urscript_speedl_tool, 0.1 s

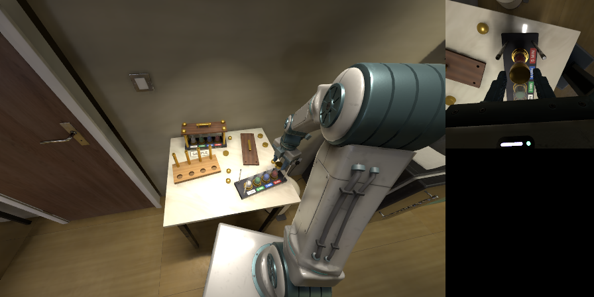R 264 559 412, 0 100 -1, 45 -1 -90, 44. Base. Head 13 48. Camera 693, 0 74 67, 100 0 0

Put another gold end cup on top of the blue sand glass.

speedl(in_tool([0.027, -0.033, -0.167, 0.00, 0.00, 0.00]), a=5)
rq_move(153)
set_base([0.000, 0.000, 0.00])
set_head([0.00, 0.00])
